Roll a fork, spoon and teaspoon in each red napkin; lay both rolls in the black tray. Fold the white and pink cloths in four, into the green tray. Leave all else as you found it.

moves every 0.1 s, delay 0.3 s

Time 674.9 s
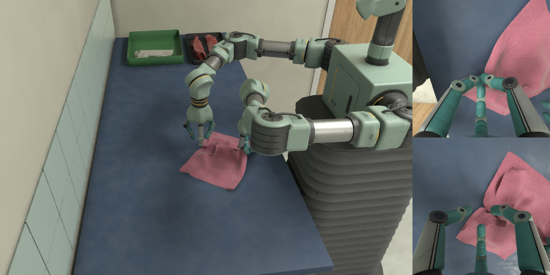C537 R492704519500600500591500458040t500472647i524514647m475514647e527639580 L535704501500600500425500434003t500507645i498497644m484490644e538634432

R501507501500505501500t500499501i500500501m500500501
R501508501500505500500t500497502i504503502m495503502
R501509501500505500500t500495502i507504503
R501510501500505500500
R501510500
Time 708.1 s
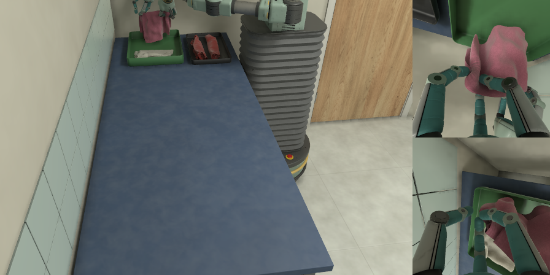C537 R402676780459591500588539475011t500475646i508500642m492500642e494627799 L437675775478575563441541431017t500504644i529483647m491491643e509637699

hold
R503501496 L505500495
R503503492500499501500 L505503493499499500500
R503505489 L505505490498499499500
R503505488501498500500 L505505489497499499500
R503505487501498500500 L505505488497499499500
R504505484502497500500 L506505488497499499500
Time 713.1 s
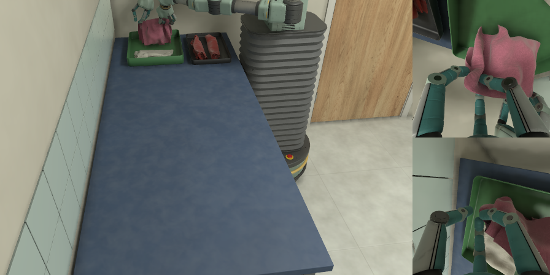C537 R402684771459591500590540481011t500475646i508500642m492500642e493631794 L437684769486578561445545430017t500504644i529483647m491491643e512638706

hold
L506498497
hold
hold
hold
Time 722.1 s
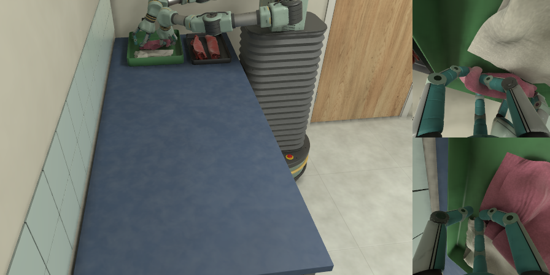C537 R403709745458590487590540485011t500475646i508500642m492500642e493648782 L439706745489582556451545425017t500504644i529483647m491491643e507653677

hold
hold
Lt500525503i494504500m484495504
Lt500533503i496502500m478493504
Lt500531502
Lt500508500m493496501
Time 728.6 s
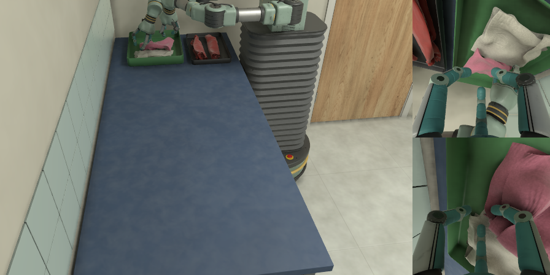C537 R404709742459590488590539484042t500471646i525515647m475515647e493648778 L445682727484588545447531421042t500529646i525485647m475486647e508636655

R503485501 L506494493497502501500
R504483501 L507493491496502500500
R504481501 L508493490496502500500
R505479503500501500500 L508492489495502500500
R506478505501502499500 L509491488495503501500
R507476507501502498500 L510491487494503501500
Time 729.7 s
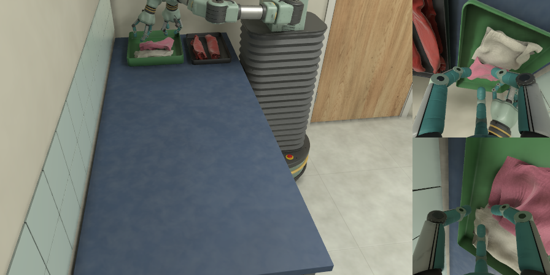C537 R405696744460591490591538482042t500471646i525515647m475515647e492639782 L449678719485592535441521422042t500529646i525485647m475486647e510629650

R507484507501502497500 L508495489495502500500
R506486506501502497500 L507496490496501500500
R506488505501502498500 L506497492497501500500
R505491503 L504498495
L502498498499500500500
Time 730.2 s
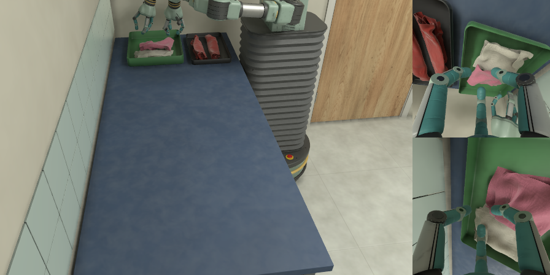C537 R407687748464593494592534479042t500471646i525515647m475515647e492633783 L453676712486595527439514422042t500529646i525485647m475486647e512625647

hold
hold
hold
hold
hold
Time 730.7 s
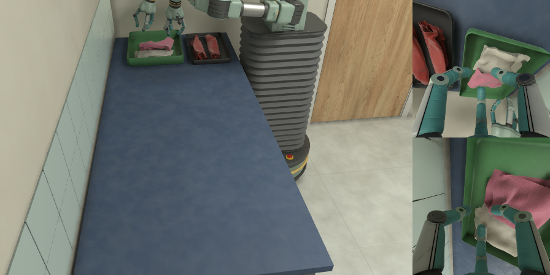C537 R408684749466594496592532477042t500471646i525515647m475515647e492630783 L454675710486596525438511422042t500529646i525485647m475486647e512623646

R504499500499501499500t500499500i501500500m499500500
R505500499497502498500
R506501499496502497500
R507501499495503497500
R507501499495503497500
R508501498494503497500
R508502498494503496500
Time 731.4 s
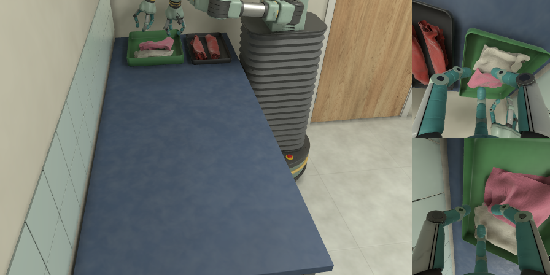C537 R409684749468594494592530475044t500470646i526515647m474515647e492631783 L454675710486596525438511422042t500529646i525485647m475486647e512623646

R508502498493504496500
R508502497493505495500
R509502497492505495500
R510502497491505495500
R510503498491505495500
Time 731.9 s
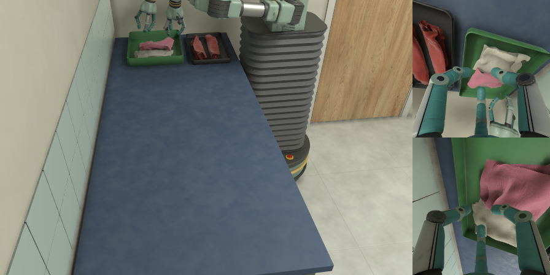C537 R411686748473595486592521467044t500470646i526515647m474515647e492632784 L454675710486596525438511422042t500529646i525485647m475486647e512623646

R510503497491506494500
R511503496491506494500
R511503497490506494500
R511503497490506494500
R510504497490506494500
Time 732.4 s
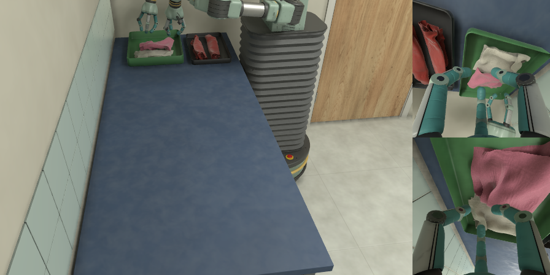C537 R414688746479595475590508458044t500470646i526515647m474515647e492634787 L454675710486596525438511422042t500529646i525485647m475486647e512623646

R510503496491505494500
R510503497491505494500
R510503496492505495500
R509503497492505495500
R509502497493504496500
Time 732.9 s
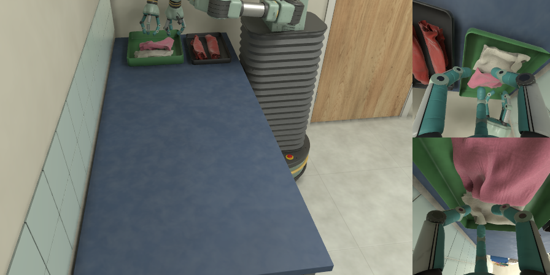C537 R418690744486592462586493449044t500470646i526515647m474515647e493638792 L454675710486596525438511422042t500529646i525485647m475486647e512623646

R508502498493504496500
R507502497494503496500
R507504497495503497500
R508506495497502498500
R508508495498501499500
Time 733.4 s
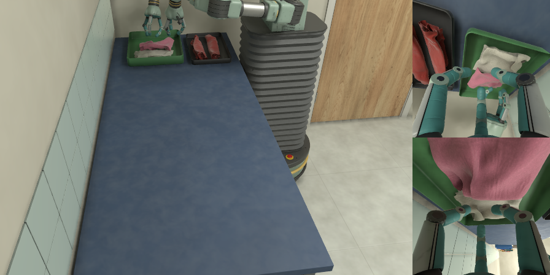C537 R421692742490587451580479445044t500470646i526515647m474515647e493643797 L454675710486596525438511422042t500529646i525485647m475486647e512623646

R507508494
R505506496
hold
hold
hold
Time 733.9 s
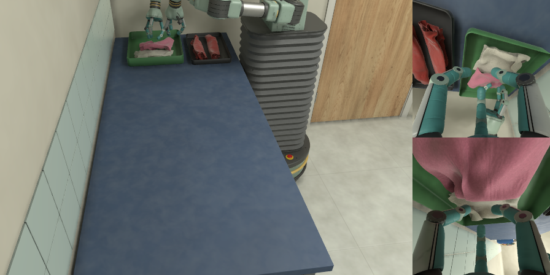C537 R423695740491585448579474444044t500470646i526515647m474515647e494646799 L454675710486596525438511422042t500529646i525485647m475486647e512623646

hold
R502499500
hold
hold
R502499499
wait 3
R502501500
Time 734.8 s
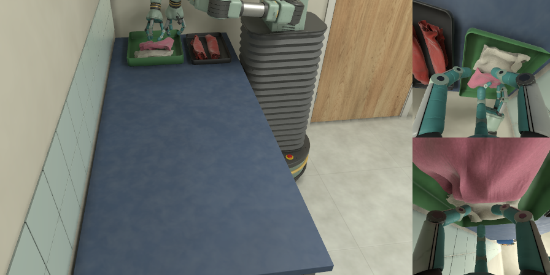C537 R423696740491585448579474444044t500470646i526515647m474515647e494646799 L454675710486596525438511422042t500529646i525485647m475486647e512623646

R502504499
R502507498
R503508497
R503510497
R503512497
R502513497
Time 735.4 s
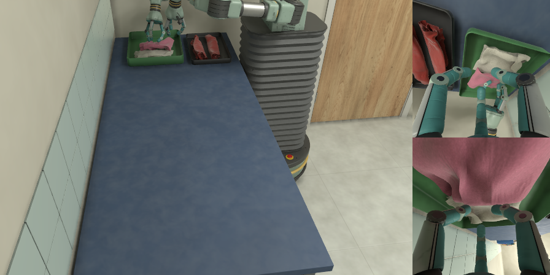C537 R423698739491585448579474444044t500470646i526515647m474515647e494647798 L454675710486596525438511422042t500529646i525485647m475486647e512623646

R502512496
R502511496
R502510497
R502508498
R502506498
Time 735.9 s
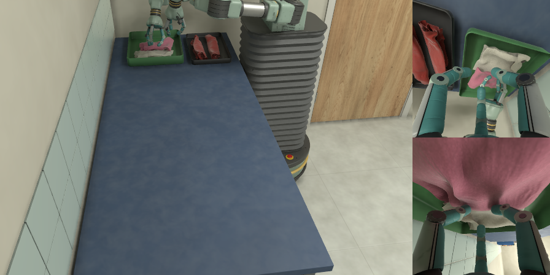C537 R423704738491585448579474444044t500470646i526515647m474515647e494651796 L454675710486596525438511422042t500529646i525485647m475486647e512623646

R502503498
hold
hold
hold
Ri502500501
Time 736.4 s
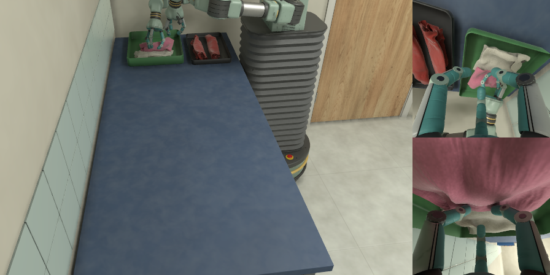C537 R422708737491585448579474444043t500470646i525515646m474515647e494653794 L454675710486596525438511422042t500529646i525485647m475486647e512623646

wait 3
R502499498t500496501i505502500m496502500
R502499497t500491501i509505500m493504500
R502499496t500490500i510505499
R502499496t500491500
R502499495i504503500
R501499495i502502500
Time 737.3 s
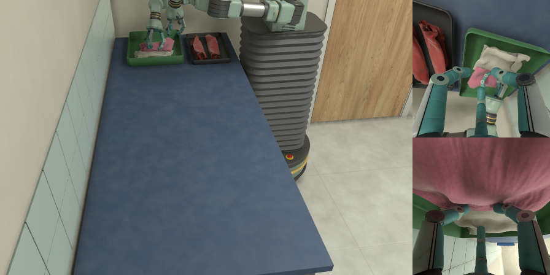C537 R422708736491585448579474444055t500465647i531517647m470517647e494653793 L454675710486596525438511422042t500529646i525485647m475486647e512623646

R501499495t500503499i497499500m505498499
R502500496t500510498i489494498m511494497
Rt500516496i482490495m518490494
R503499498t500515497i483490495m516491494
R503498499t500508499i491495498m508495498
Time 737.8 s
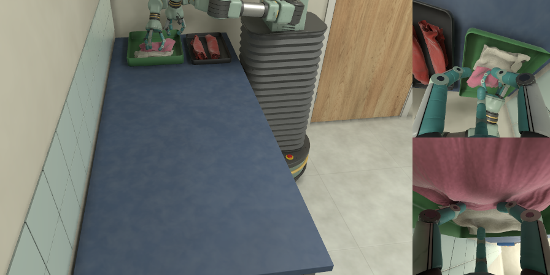C537 R421708734491585448579474444060t500461646i534519646m470518646e493653790 L454675710486596525438511422042t500529646i525485647m475486647e512623646

Rt500502501i499499501m501499501
Ri502502503m498501503
Rt500500502i503502503m497502503
Rt500499501i503502502
hold
R504498500t500500501m499501501
Rt500500501
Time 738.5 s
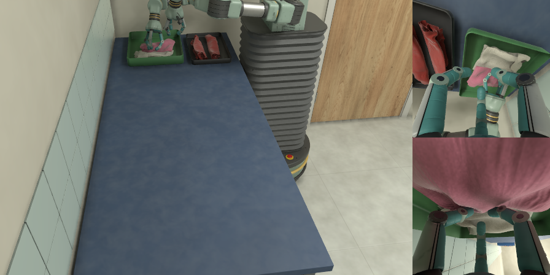C537 R421709734491585448579474444029t500475645i520512645m483510644e493653789 L454675710486596525438511422042t500529646i525485647m475486647e512623646

Ri501501501m498501501
Rm499500501
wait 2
R503494501
R503489502
R503484502
R503481503
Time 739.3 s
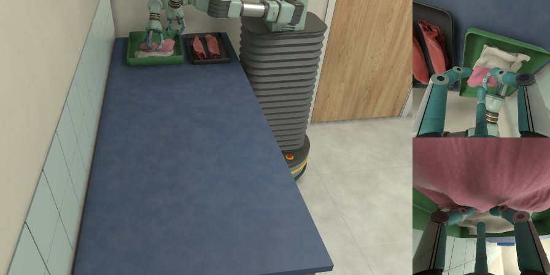C537 R422709734491585448579474444033t500475646i522513646m481511646e493653790 L454675710486596525438511422042t500529646i525485647m475486647e512623646

R504479505502500500500t500496500i503501500m494504500
R505479508503500501500t500488500i510505500m487508500
R505480510505499501500t500488500i510506500
R506483512505498501500m492505500
R505485510505498501500
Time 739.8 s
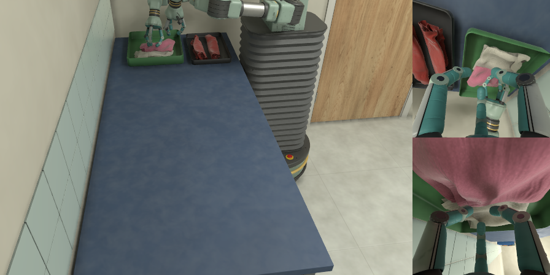C537 R422702735491585449579474444034t500474646i523513646m480512646e493649792 L454675710486596525438511422042t500529646i525485647m475486647e512623646

R505489508504499501500
R504492505503500501500
hold
hold
R502499499
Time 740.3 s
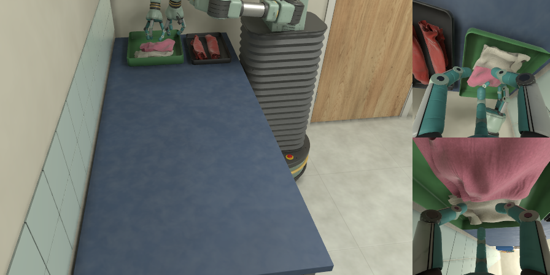C537 R423696740491589455580480444059t500462646i533519646m468519646e493644797 L454675710486596525438511422042t500529646i525485647m475486647e512623646

hold
hold
hold
hold
hold
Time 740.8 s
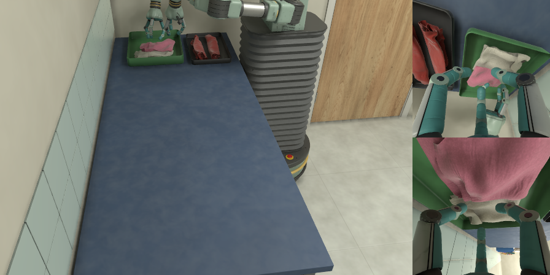C537 R423695740490589456580481443059t500462646i533519646m468519646e493643797 L454675710486596525438511422042t500529646i525485647m475486647e512623646

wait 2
R501496501502499501500t500491500i508504500m492505500
R501492502503498502500t500483500i515508500m484509500
R500489503505497502500t500482500i516509500m484509500
R501488504505496502500m489506500
R500487504506496502500
R500487505507496503500i502501500
R500485505508495503500
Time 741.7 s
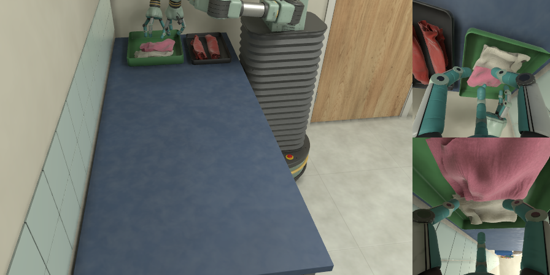C537 R422693741490591459582485445093t500445646i547527647m453527647e493641796 L454675710486596525438511422042t500529646i525485647m475486647e512623646

R500484506508494503500
R500482506509494503500
R499481507510494504500
R500480507510494504500
R500481508510493504500
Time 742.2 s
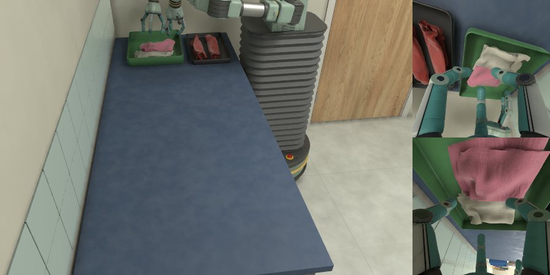C537 R421687744489594469587494450099t500442646i550529646m450529647e493635793 L454675710486596525438511422042t500529646i525485647m475486647e512623646

R500481508510493504500
R500481507510494504500
R500482507510494503500
R500483507509494503500
R500485506508495503500
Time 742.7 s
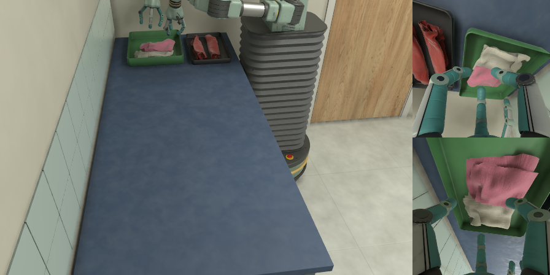C537 R420679748485597483591507460099t500442646i550529646m450529647e493627788 L454675710486596525438511422042t500529646i525485647m475486647e512623646

R500485506507495503500
R501487505507496503500
R502488504506496503500
R502490504505497502500
R502491504505497502500
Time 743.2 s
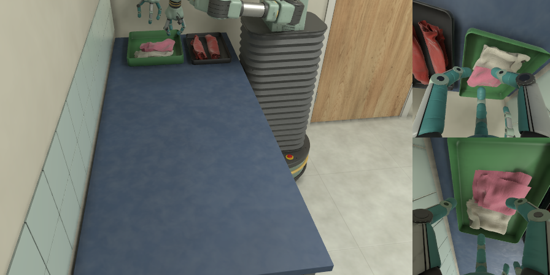C537 R418672751482598494594516469099t500442646i550529646m450529647e494621784 L454675710486596525438511422042t500529646i525485647m475486647e512623646

R502494503
hold
hold
hold
hold
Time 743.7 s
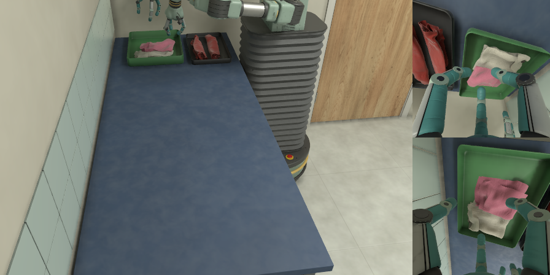C537 R418668753479598501595521475099t500442646i550529646m450529647e494618783 L454675710486596525438511422042t500529646i525485647m475486647e512623646

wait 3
R510496497t500495500i505503500m495503500 L506495493499501500500t500508500i508496500m493496500
R515493493499501500500 L510492486497502501500t500516500i515492500m486491500
R520490489499502501500 L514489481497503502500t500523500i521488500m480488500
R521490487498503501500 L515489479496503502500t500525500i523487500m477487500
R522488486 L516488476496503501500t500518500
R523488485498502500500 L516487474495503501500
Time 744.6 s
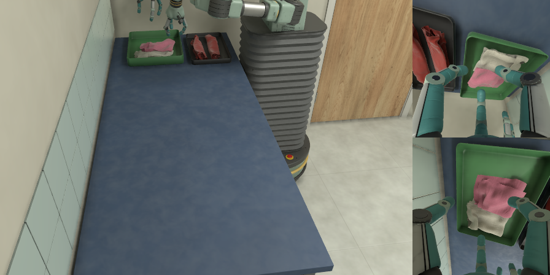C537 R420667751479598500594521474108t500438646i554531647m446531647e495617785 L456674707486596523437509423064t500541647i535480647m466480647e513622644

R526487483498503500500 L518486471495504502500m496498499
R528485481498503501500e502495505 L520485469495504502500
R531483480498504501500 L523483465494505502500
R533483478498504501500 L524481463494505502500
R536485477497503501500 L526481461493505502500
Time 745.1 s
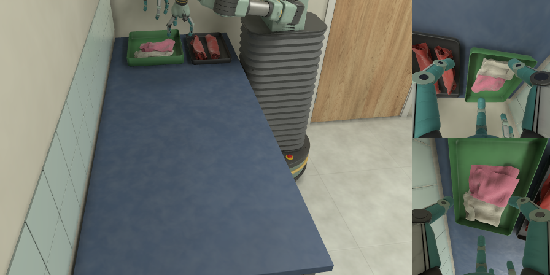C537 R430662744477597499593521469110t500437646i555532646m445532647e496613792 L463669695484597517433502426109t500563647i554469647m446469647e519617634

R537487476497503501500 L527482460493505503500
R539490476497502500500 L528485460493506503500
R539492476497502500500 L529487460494506502500
R539493476497502500500 L530489460495505502500
R538494478497502500500 L529490461495505502500
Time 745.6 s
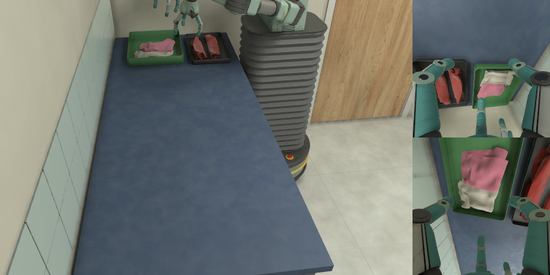C537 R445655734475597496590522464110t500437646i555532646m445532647e498609795 L474661677481598508427492432109t500563647i554469647m445469647e530610621

R536494479497501500500 L528491464495505502500
R533495481498501500500 L526491467495505502500
R530495483498501500500 L524492471496504502500
R527495484498501500500 L521493473496503501500
R525496486498501500500 L519493476496503501500
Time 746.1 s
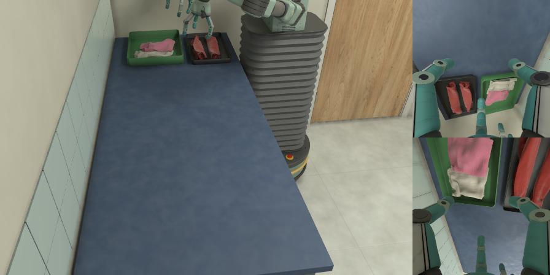C537 R462653723474596493589521460110t500437646i555532646m445532647e499606794 L487657659478597503422484440109t500563647i554469647m445469647e546607607

R522496488498501500500 L517493478496503501500e522498489
R520496489498501500500 L516494481497503501500
R518496490 L514494484498502501500
R513498494 L510496490
L505498496499501500500
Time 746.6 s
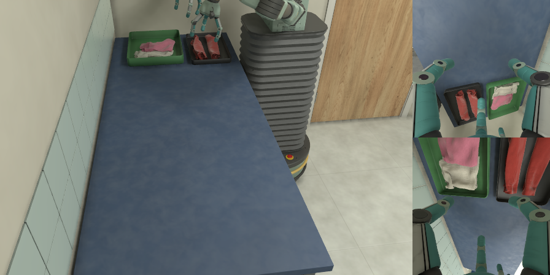C537 R474651715474596491588520458110t500437646i555532646m445532647e499605790 L495654646475597498419478445109t500563647i554469647m445469647e558607599

R502499501
hold
hold
hold
hold
